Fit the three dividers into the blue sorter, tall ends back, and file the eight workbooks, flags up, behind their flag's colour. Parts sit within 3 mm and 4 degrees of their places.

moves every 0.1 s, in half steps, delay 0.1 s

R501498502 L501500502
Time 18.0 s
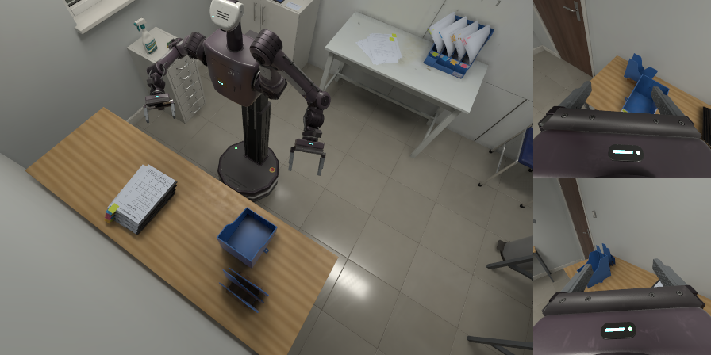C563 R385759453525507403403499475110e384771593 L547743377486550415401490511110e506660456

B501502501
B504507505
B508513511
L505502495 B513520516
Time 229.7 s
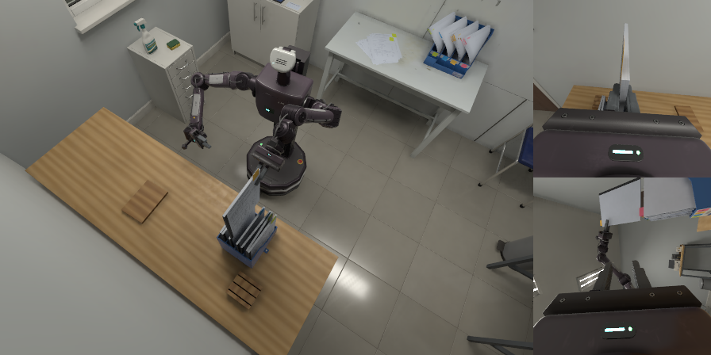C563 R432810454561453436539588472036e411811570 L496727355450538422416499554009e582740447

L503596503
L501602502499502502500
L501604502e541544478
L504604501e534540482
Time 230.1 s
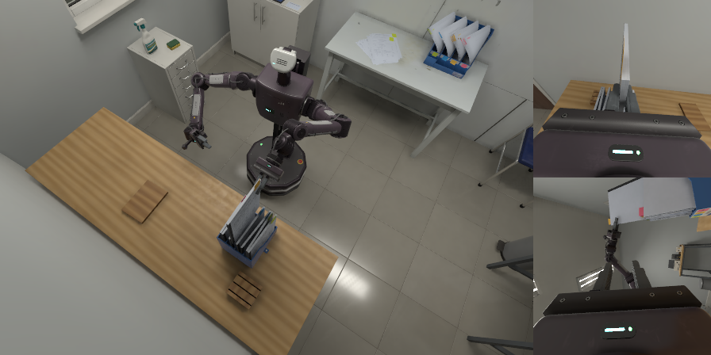C563 R432810454561453436539588472036e411811570 L496748354449536422416498554009e594750441

L503604503e527542482
L501604502e521542483
L501594502e516538486
L501582502e511534488
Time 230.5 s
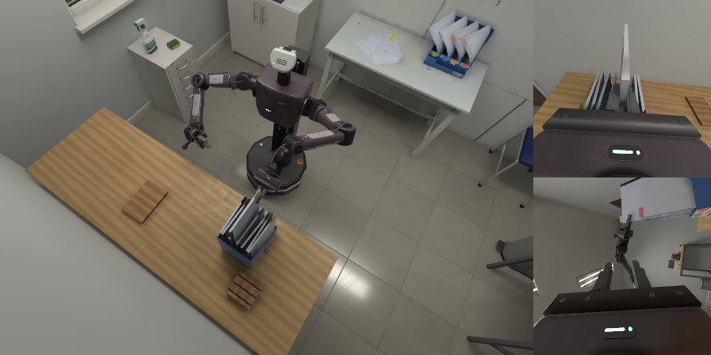C563 R432810454561453436539588472036e411811570 L496772354449536422416498554009e601758437

L501558502e506526491
L503536503e502514494
L503514503
L501502502
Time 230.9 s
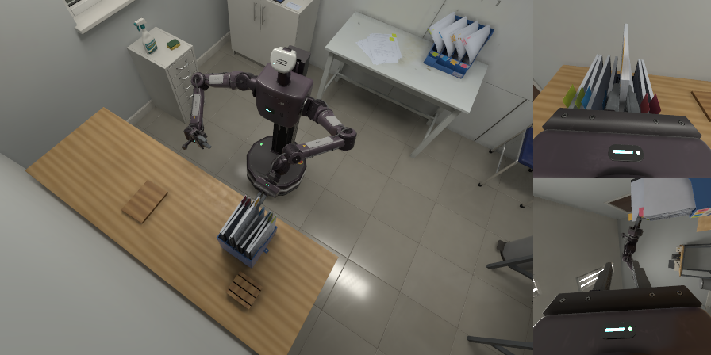C563 R432810454561453436539588472036e411811570 L496786354449537422416498554009e603764435

hold
hold
L503496503495500503500
L503494503
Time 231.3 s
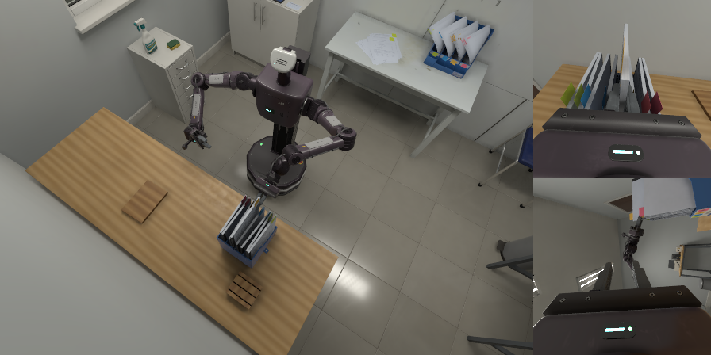C563 R432810454561453436539588472036e411811570 L496787354449537423416498554009e603764435

hold
hold
L501496502
hold
L499494502
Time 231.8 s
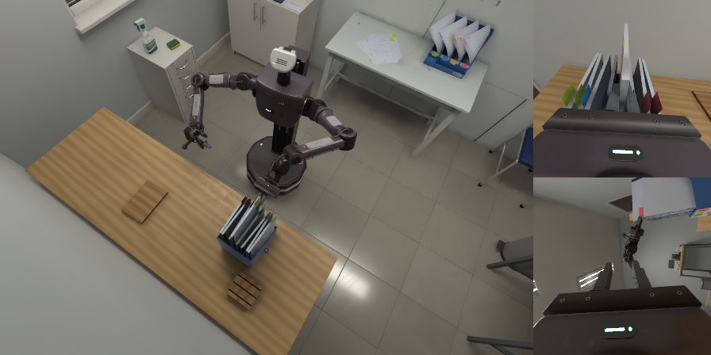C563 R432810454561453436539588472036e411811570 L496787354449536422416498554009e604764435

hold
hold
hold
L503508505
L504518507
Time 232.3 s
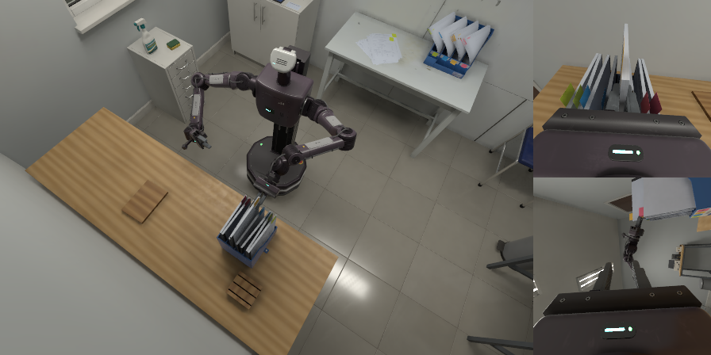C563 R432810454561453436539588472036e411811570 L496787354449536422416498554009e603764435

L505528505
L503530505
L503536505
L503538503
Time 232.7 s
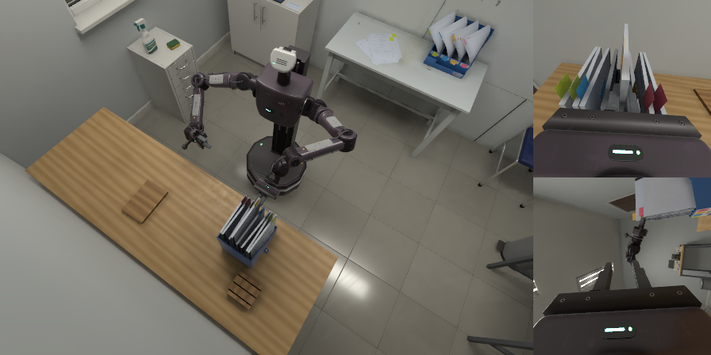C563 R432810454561453436539588472036e411811570 L496793355449536422416498554009e605766435

L501542502
L501542502
L503536503
L503526503
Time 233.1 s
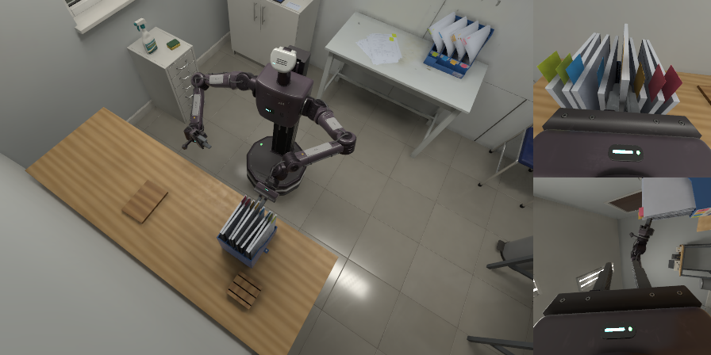C563 R432810454561453436539588472036e411811570 L496802355449536422416498554009e605770434

L501512502
L501502502
hold
hold
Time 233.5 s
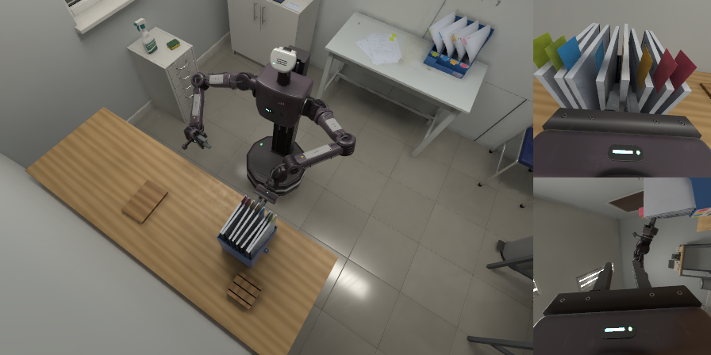C563 R432810454561453436539588472036e411811570 L496808355449536422416498554009e605772433

L503500503498502501500
L503502503
L503504503498502501500
L501502502
L502504501
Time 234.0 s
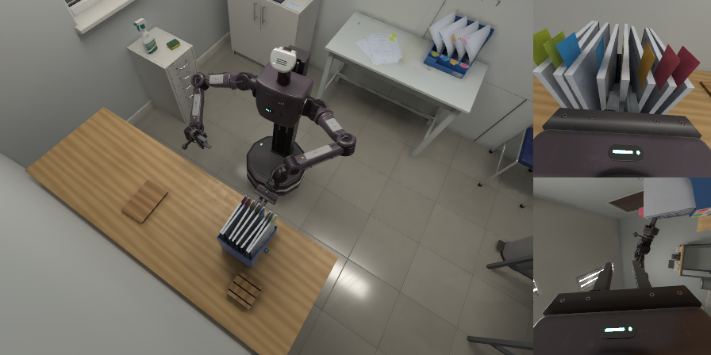C563 R432810454561453436539588472036e411811570 L497809355448536423417498555009e606773433

L500504500500500500500
hold
hold
hold
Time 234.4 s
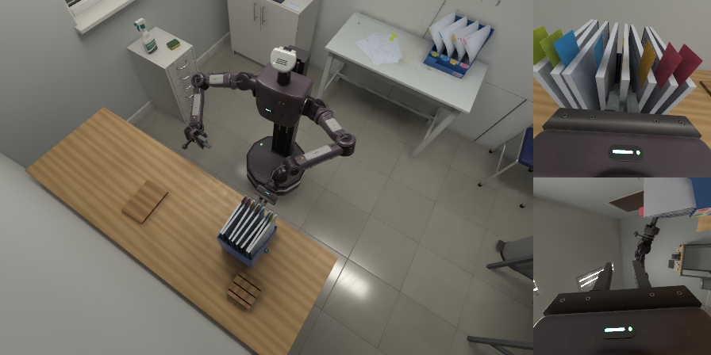C563 R432810454561453436539588472036e411811570 L496809355448536423417498556009e605773433

L504496501498500501500
L504488501
L504486501
L501486502
hold
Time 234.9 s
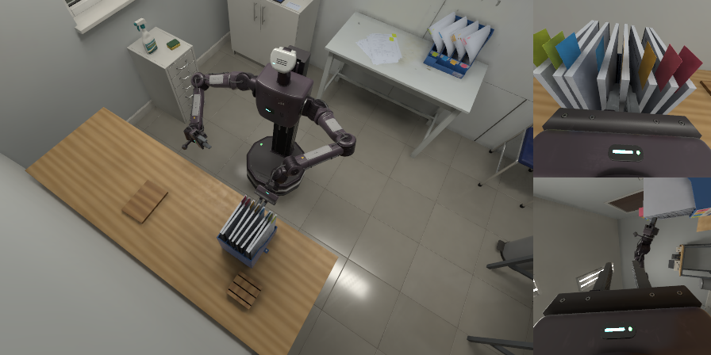C563 R432810454561453436539588472036e411811570 L497809355448537423417498556009e606773433

L501492502497500503500
L501494502e494496498
hold
hold
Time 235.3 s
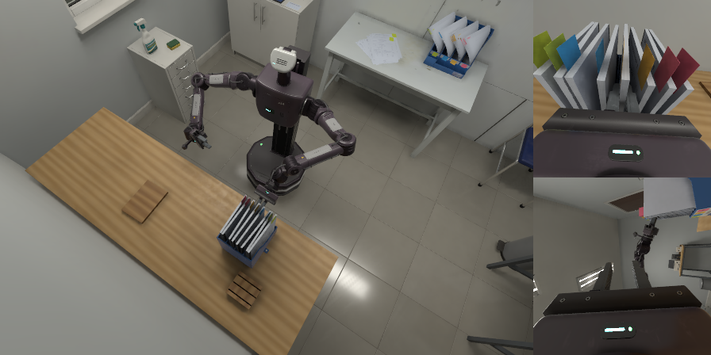C563 R432810454561453436539588472036e411811570 L496808355448536423417498555009e606772433

L503496503
L503498505
L503500505
L503502503
L504502501
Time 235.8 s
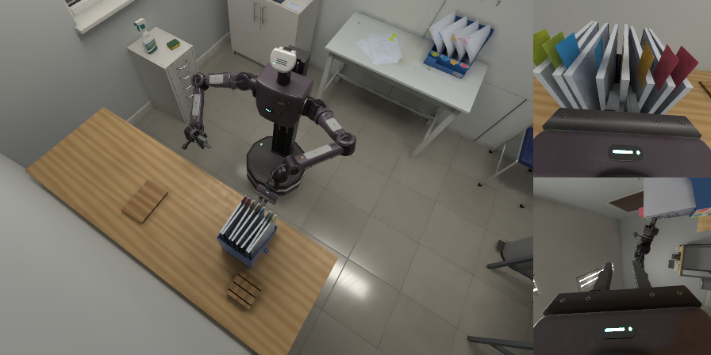C563 R432810454561453436539588472036e411811570 L496809355448536423417498556009e606772433

L502504501
hold
hold
L502502501499500502500
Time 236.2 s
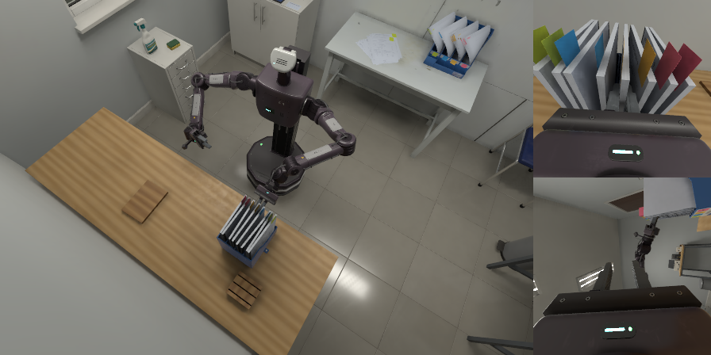C563 R432810454561453436539588472036e411811570 L497809355448536423417498556009e606772433

hold
R502498501
L502498501498500501500
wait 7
L501498502498500501510
L501498502500500500504
hold
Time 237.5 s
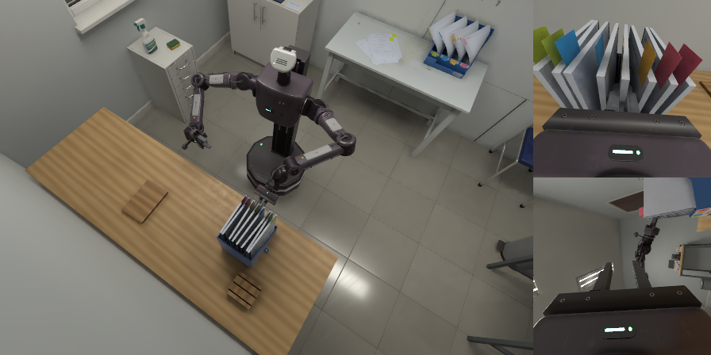C563 R432810454561453436539588472036e411811570 L497809355448536423417498555009e606772433

hold
hold
hold
hold
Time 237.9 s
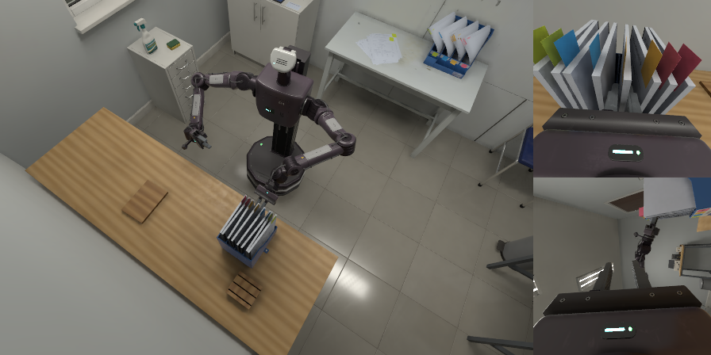C563 R432810454561453436539588472036e411811570 L496809355448536423417498555013e606772433

L505494503
L507486506
L508476510502500499500
L509468513
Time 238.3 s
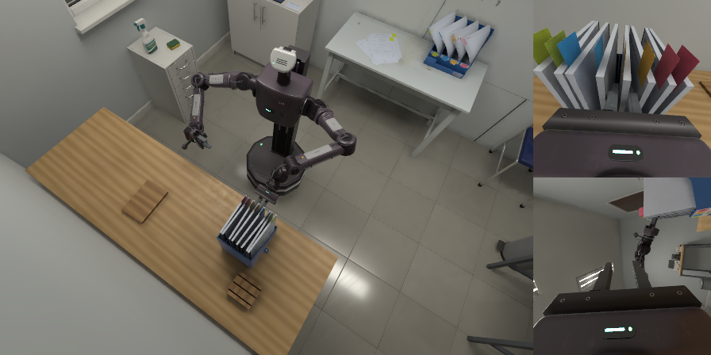C563 R432810454561453436539588472036e411811570 L497808356448536423417498555013e606772433

L509464513500500500500
L509466515
L507474514
L503488513
